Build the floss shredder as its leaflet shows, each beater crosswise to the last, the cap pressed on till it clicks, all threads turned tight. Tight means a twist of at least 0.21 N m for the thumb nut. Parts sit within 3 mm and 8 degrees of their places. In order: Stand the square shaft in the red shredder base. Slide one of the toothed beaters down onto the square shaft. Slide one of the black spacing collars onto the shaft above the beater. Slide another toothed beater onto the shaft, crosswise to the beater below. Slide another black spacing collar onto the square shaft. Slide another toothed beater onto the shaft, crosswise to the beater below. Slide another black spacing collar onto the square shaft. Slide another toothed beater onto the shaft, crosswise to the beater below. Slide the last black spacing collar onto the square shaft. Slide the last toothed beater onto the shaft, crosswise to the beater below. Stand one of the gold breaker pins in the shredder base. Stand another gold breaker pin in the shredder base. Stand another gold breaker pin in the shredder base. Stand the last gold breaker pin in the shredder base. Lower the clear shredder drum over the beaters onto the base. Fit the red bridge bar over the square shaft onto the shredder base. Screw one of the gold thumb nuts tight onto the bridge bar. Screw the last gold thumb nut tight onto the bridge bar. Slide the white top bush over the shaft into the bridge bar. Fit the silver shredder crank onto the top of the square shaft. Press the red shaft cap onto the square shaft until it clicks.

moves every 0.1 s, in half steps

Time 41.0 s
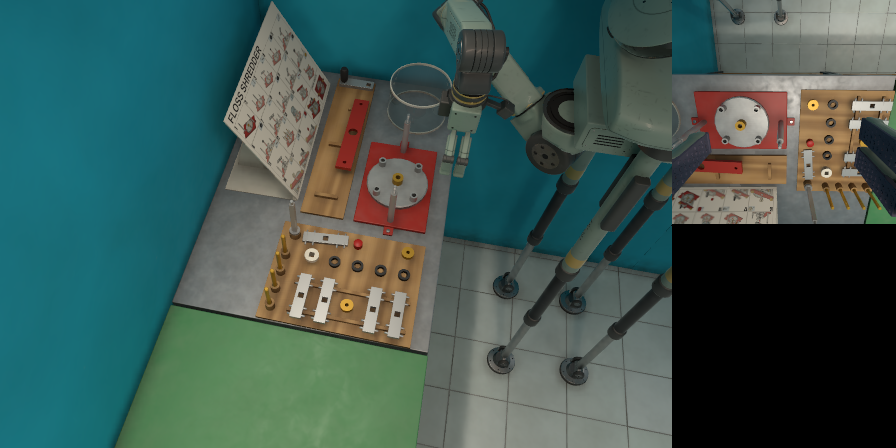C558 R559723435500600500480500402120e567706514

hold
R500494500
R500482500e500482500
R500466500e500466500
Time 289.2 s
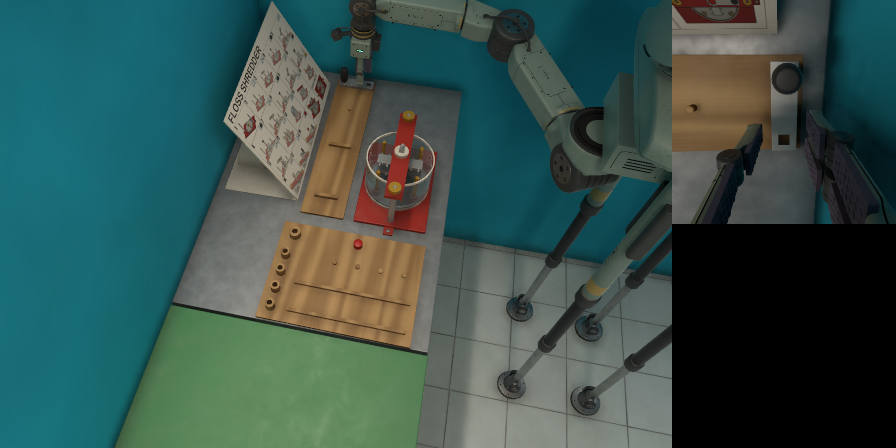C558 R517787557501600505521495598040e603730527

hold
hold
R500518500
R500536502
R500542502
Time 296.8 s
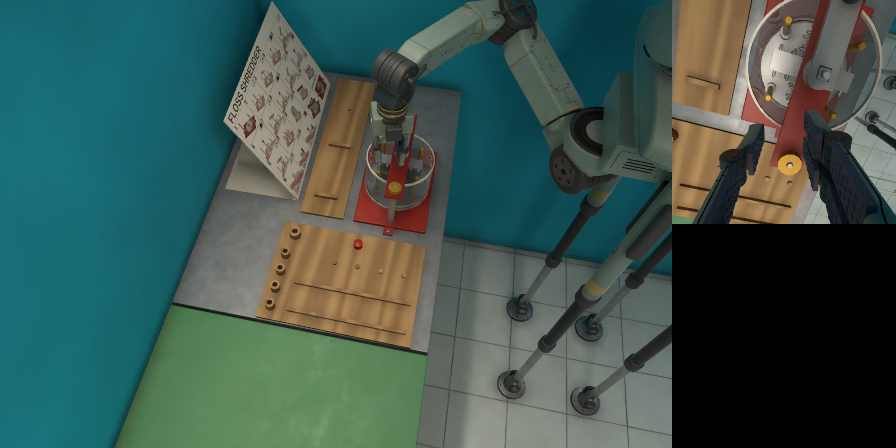C558 R529755454504600501599496511036e594708515

R457520417499462504500
R457520419499464504500
R463522428498468502500
R470526441498474502500e449522467
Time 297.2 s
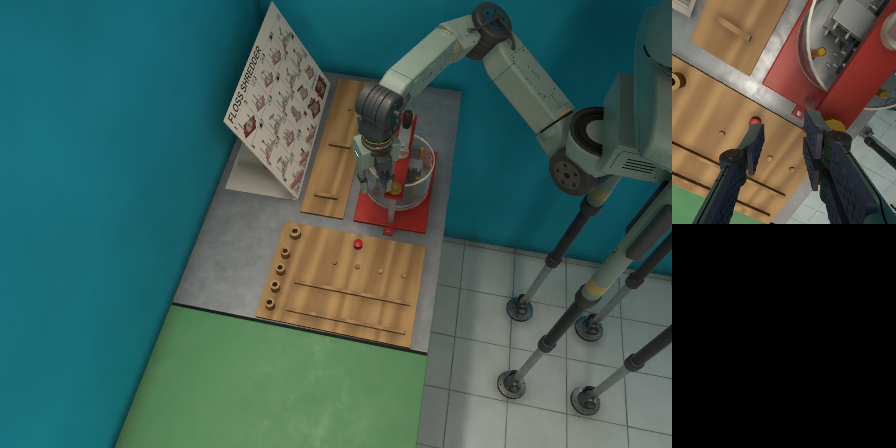C558 R520759438502600501593498536036e579710506

R476542454498478502500
R477566456498480502500
R477588456498482502500
R480594459500482502500
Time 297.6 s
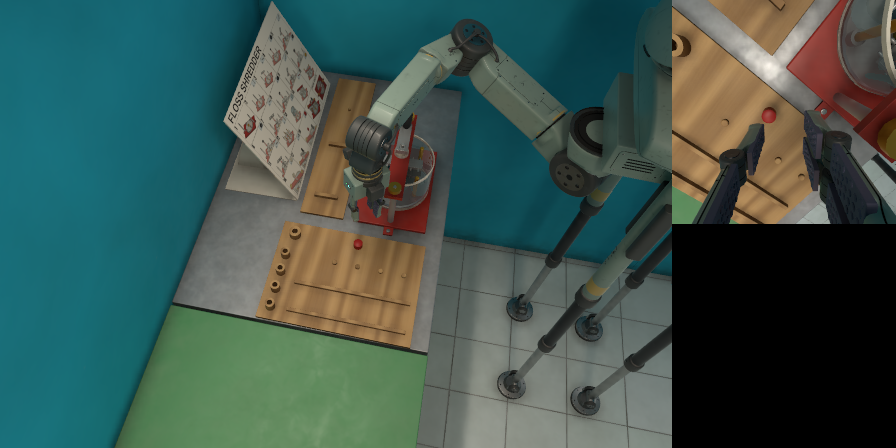C558 R516774429501600501588499548036e570717501

R483586467500484502500
R486570472498488502500
R490548482498492500500
hold
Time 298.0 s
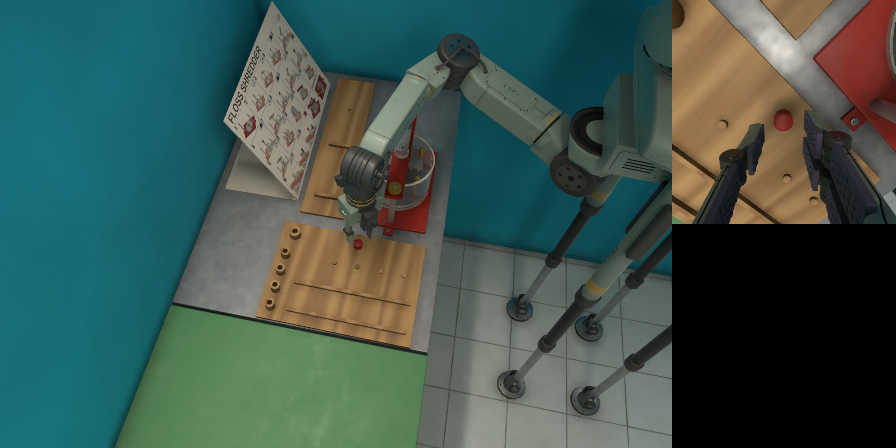C558 R513786424501600500583499555036e565724498

R500504498
hold
hold
R500518500
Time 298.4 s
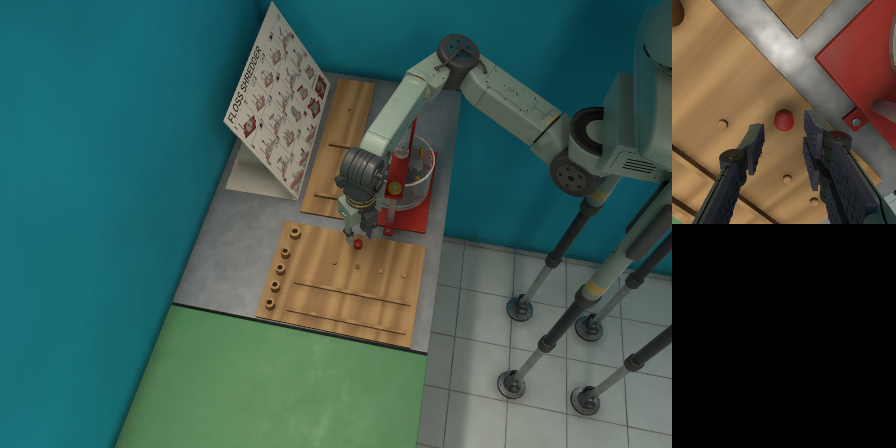C558 R513787424500600500583500555036e565724498

R500536500
R500540500
R500530500
R502520500
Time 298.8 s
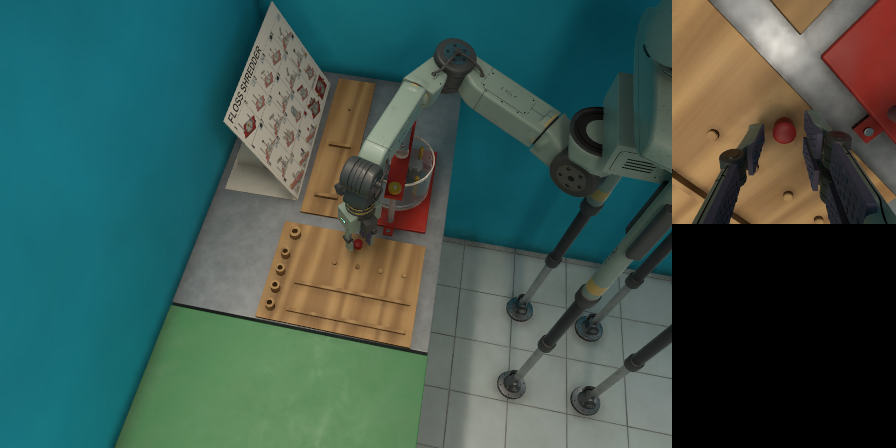C558 R513794424501600500583499555036e564727498

R500514500
hold
R500502500
hold
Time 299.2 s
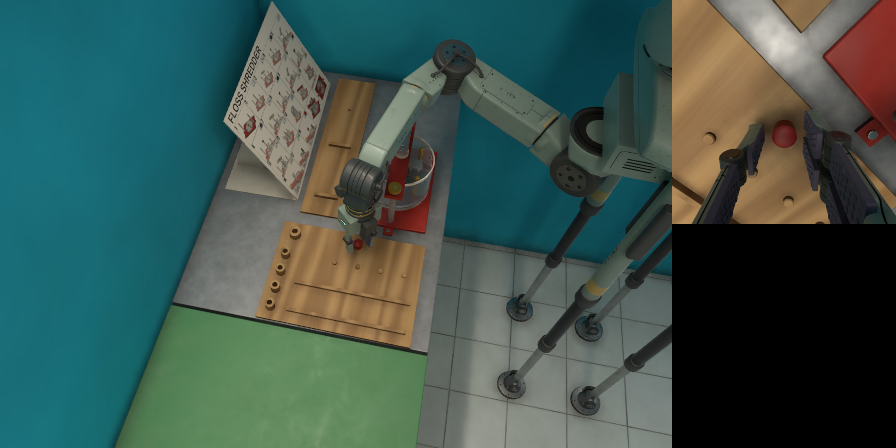C558 R513795424501600500583499555036e564728498

R500500500500500502477
hold
hold
hold
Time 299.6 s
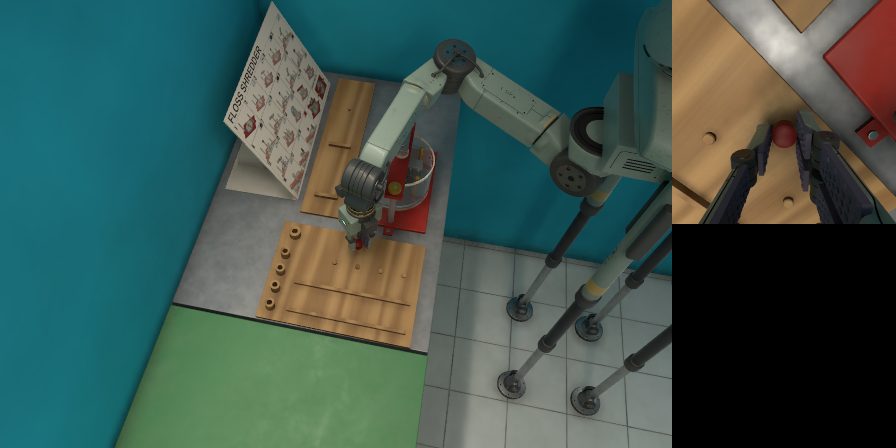C558 R513795424500600500583500555021e564728498

hold
hold
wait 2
R500500500500500500490
hold
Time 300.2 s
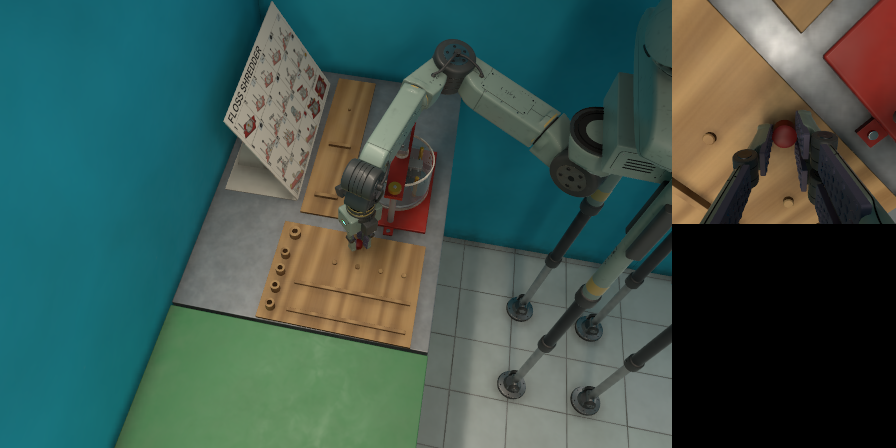C558 R513795424500600500583500555020e564728498

hold
hold
hold
R500480502
R503456504e504488501
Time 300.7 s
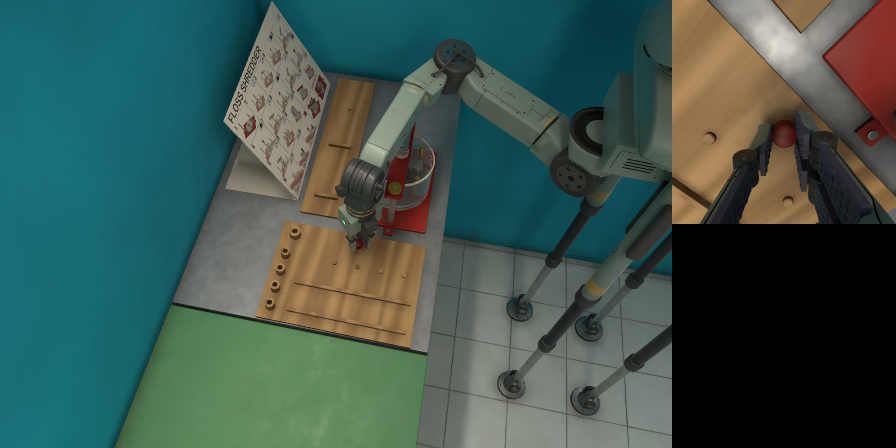C558 R513794424500600500583500555020e564728498

R507428513
R513412524
R519402535
R525402542500500498500
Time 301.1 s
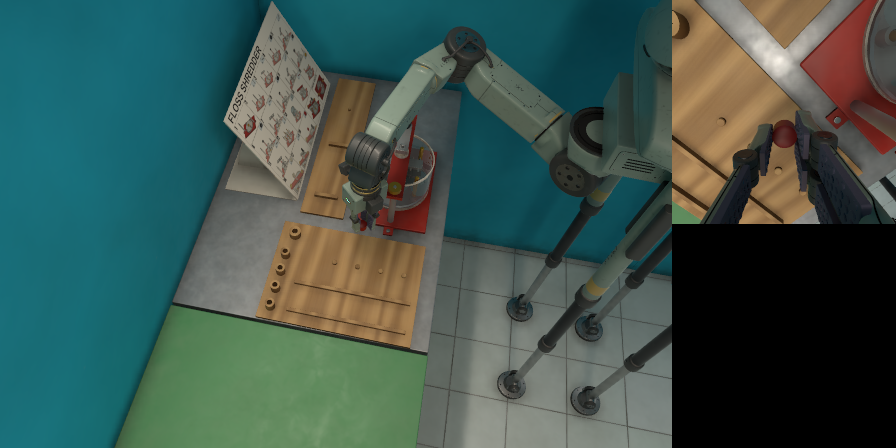C558 R515777428499600500583501555020e569720501

R525408544
R526412550
R535426562
R542444575
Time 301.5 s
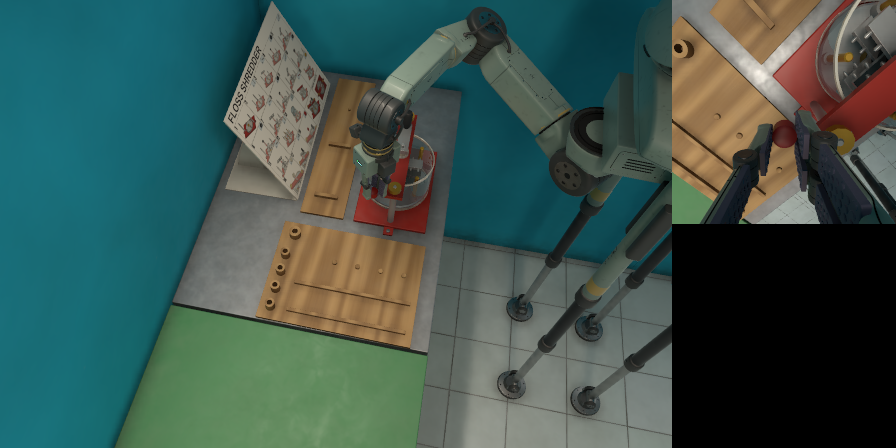C558 R522759439499600500583500555020e579712507

R548456584e569496551
R549458590e574504552
R551460590
R548464586
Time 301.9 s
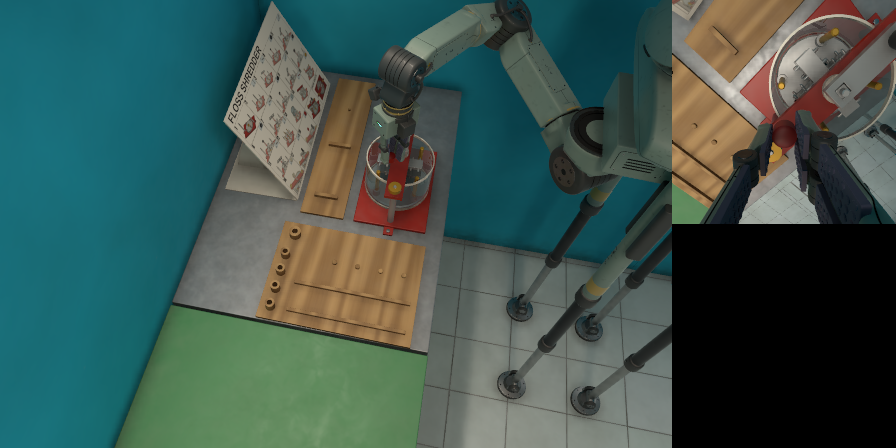C558 R532750457499600500583501555020e595712518

R541480573
R533498561
R520524537
R507540517
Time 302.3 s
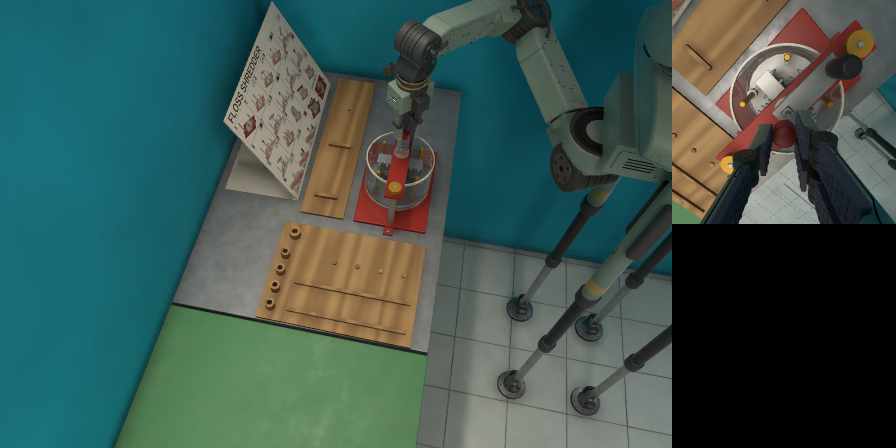C558 R539749469500600500583500555020e606714524

R501534504
hold
hold
hold
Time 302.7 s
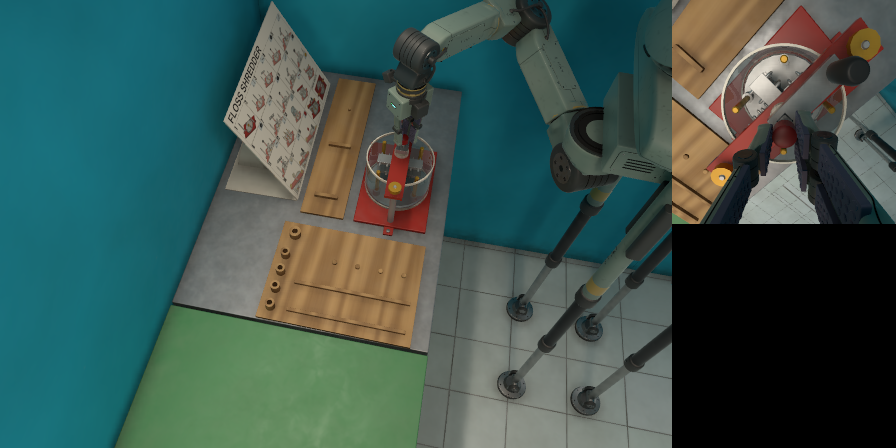C558 R539753470500600500583500555020e606716525

R500506500
R500512500
R500516500
R500516500
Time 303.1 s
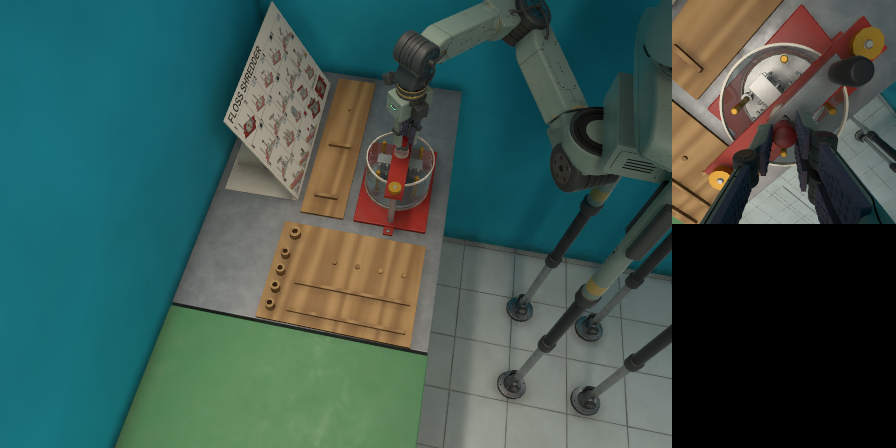C558 R539755470500600500583500555020e606717525

R500516500
R500514500
R500514498
R500510498
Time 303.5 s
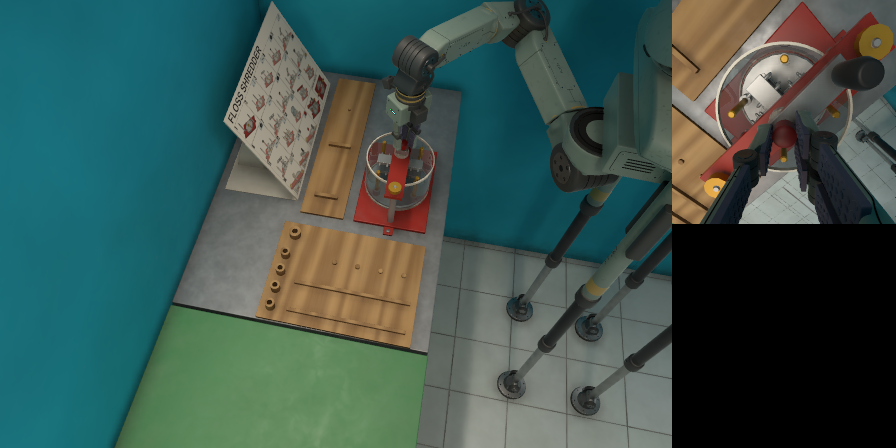C558 R539758470500600500583500555020e606718525

R500510500
R500514500
R500518500500500500500
R500522500
